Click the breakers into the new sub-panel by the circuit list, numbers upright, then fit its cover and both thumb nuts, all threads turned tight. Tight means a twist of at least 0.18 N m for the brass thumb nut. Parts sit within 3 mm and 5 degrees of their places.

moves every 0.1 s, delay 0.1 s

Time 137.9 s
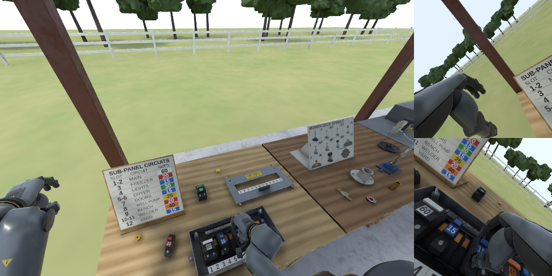C538 R535682317499600500470499595034t517518624i525568625m506568624r486542556e587613219 L380609314480594528550534420069t517496624i527411625m506411624r487460567e422625212

hold
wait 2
R501499500t502526494i499487497m500489496
R501498501t501509499i500496499m500496499
R501491501t500499500i500501500m500501500
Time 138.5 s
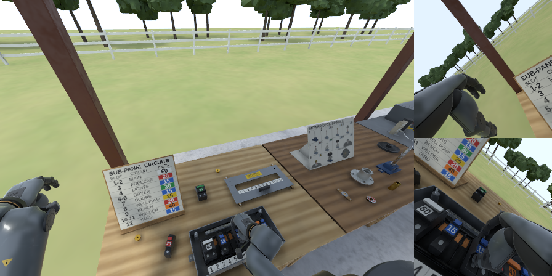C538 R535682317499600501470499595034t517518624i525568625m506569625r486542556e587613219 L380609314480594528550534420069t517496624i527411625m506411624r487460567e422625212

R500482501t500499500i500501500m500501500
R499470502t500499500i500502500m500502500
R496467503502500501500t500497500i501506500m500505500r500499502
R490471511507500503500t500494500i501511500m500510500r500499505
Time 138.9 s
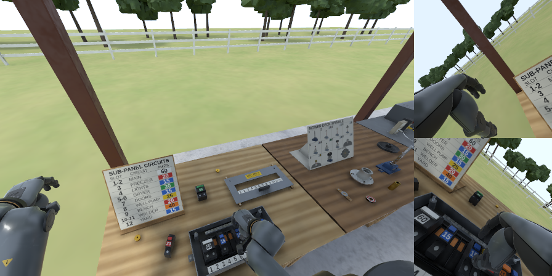C538 R534671318498600502470497595039t517516624i526571625m506571625r487542557e589612218 L380609314480594528550534420069t517496624i527411625m506411624r487460567e422625212

R484479520511500504500t500490500i501514500m500514500r500498507
R479487527514500504500t500489500i501514500m500515500r500498506
R476492531515500505500t500493500r500499505
R474495534514500505500
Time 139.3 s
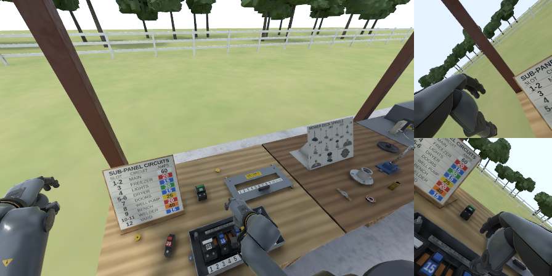C538 R527665328493598519471480593064t517506624i527586625m506586625r487540564e584615219 L380609314480594528550534420069t517496624i527411625m506411624r487460567e422625212

R472496537511500504500
R470498539506500503500r500500501e476519532
R470499540e479517541
R473501537497500500500e483514545
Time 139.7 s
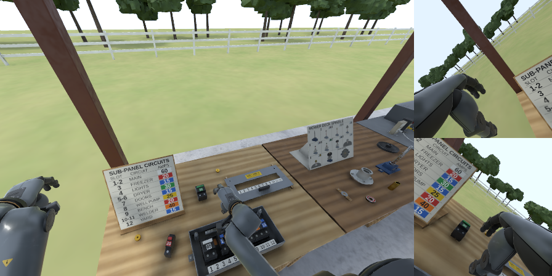C537 R515664345488594531472467590068t517504624i527589625m506589625r487540566e573623229 L380609314480594528550534420069t517496624i527411625m506411624r487460567e422625212

R478502531493500498500
R483502523492500497500
R487503517493500497500
R485506519492500497500e489501536
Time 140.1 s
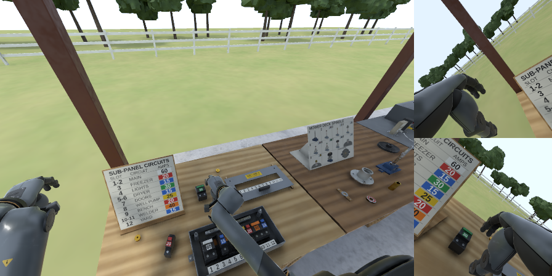C538 R506665356491597522471476593068t517504624i527589625m506589625r487540566e567627247 L380609314480594528550534420069t517496624i527411625m506411624r487460567e422625212

R481509525490500496500e488498547
R478514531489500495500e485494554
R478518533489501495500e478491551
R482516526491501497500e478490538
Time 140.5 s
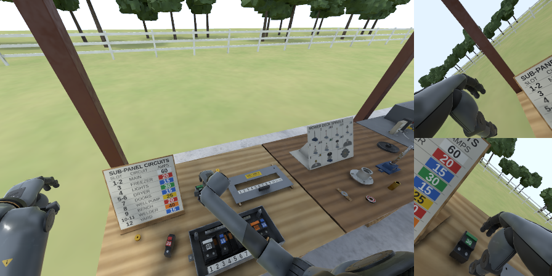C538 R496671369498600505470495595068t517504624i527589625m506589625r487540566e558625271 L380609314480594528550534420069t517496624i527411625m506411624r487460567e422625212

R487510517495500498500e487491527
R494504507498500499500e496495515
hold
hold
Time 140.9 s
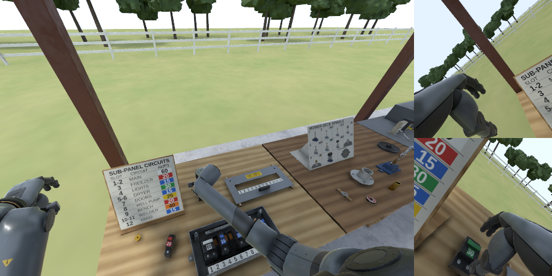C538 R493674374500600500471500596068t517504624i527589625m506589625r487540566e555623279 L380609314480594528550534420069t517496624i527411625m506411624r487460567e422625212

R500500500
Rt500502500m500497500
R498503500t500504500i500497500m500495500
R498506499m500495500
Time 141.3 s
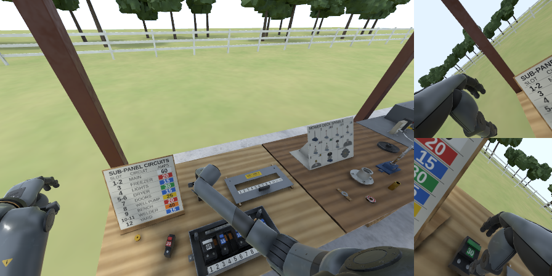C538 R493674374500600500471500596067t517505624i527589625m506588625r487540566e555623279 L380609314480594528550534420069t517496624i527411625m506411624r487460567e422625212

R498510499t500504500m500495500
R499512500t500504500i500497500m500495500
R499513500m500495500
R499513500t500504500i500497500m500495500e503498503
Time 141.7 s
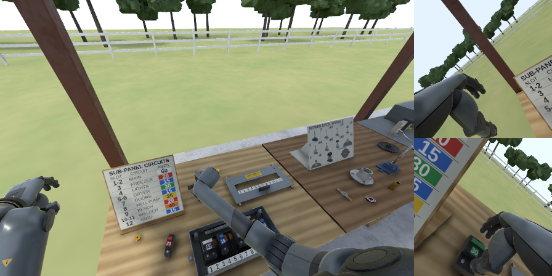C538 R492679374500600500471500596056t517510624i527584625m506581625r487540566e553623279 L380609314480594528550534420069t517496624i527411625m506411624r487460567e422625212

R499512500t500504500i500497500m500495500
R501511500t500504500i500497500m500494500
R500508500t500504500i500496500m500494500
R500506500t500504500i500495500m500494500
